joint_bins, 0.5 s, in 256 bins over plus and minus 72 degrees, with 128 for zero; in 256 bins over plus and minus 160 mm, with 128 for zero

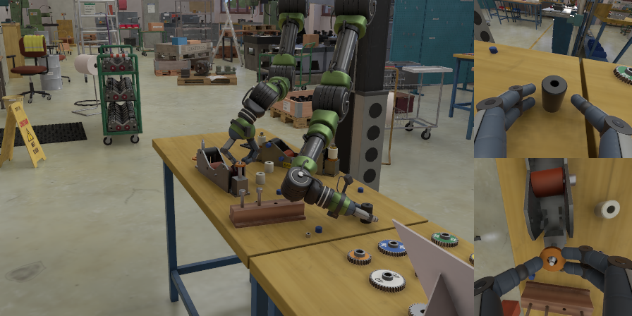R joints -54 37 58 -35 -66 -125, 526 275 106, 8 2 -100, -99 -9 -8, 25, tips 0 -22 130, 12 19 131, -12 21 131. L joints 41 32 33 -65 -92 -133, 272 614 26, -87 -12 -47, -13 99 0, 54, tips 0 36 145, 12 -34 147, -12 -35 146. Torso joints 749. Base. Camera 1073 1641 595, -35 -89 -30, -93 37 0

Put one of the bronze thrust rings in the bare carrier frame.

128 129 116 125 137 135 21 128 128 128 128 128 128 128 128 128 128 128 129 128 128 128 109 128 128 128 128 128 128 128 128 128 128 128 128 128
